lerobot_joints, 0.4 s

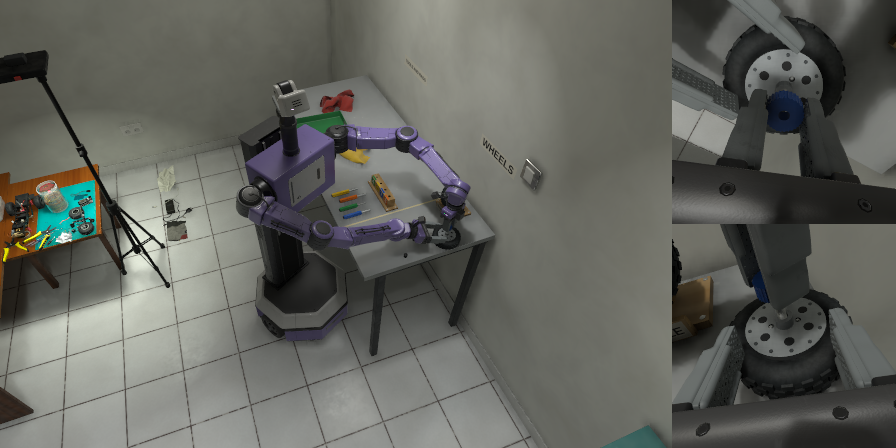R joints 71 -16 79 48 -7 16 83, 595 302 55, 58 76 -31, 79 -61 0, 70. L joints 92 45 83 68 61 104 165, 615 330 90, 0 0 -100, 9 100 0, 29. Torso joints 699. Base. Camera 1120 -900 1523, -45 48 -75, 74 67 -2
{"right_j1.pos": 70.8, "right_j2.pos": -16.0, "right_j3.pos": 78.6, "right_j4.pos": 47.7, "right_j5.pos": -6.6, "right_j6.pos": 16.0, "right_j7.pos": 82.9, "right_grip.pos": 74, "left_j1.pos": 92.4, "left_j2.pos": 44.9, "left_j3.pos": 83.2, "left_j4.pos": 67.6, "left_j5.pos": 60.9, "left_j6.pos": 104.0, "left_j7.pos": 164.7, "left_grip.pos": 30, "t1.pos": 698.6, "forward.pos": 0.0, "left.pos": 0.0, "turn_left.pos": 0.0}

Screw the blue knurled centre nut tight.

{"right_j1.pos": 67.5, "right_j2.pos": -18.4, "right_j3.pos": 80.1, "right_j4.pos": 41.9, "right_j5.pos": -8.9, "right_j6.pos": 12.5, "right_j7.pos": 83.6, "right_grip.pos": 74, "left_j1.pos": 91.9, "left_j2.pos": 43.9, "left_j3.pos": 83.2, "left_j4.pos": 65.5, "left_j5.pos": 61.2, "left_j6.pos": 103.7, "left_j7.pos": 163.6, "left_grip.pos": 0, "t1.pos": 697.9, "forward.pos": 0.1, "left.pos": 0.0, "turn_left.pos": 0.0}
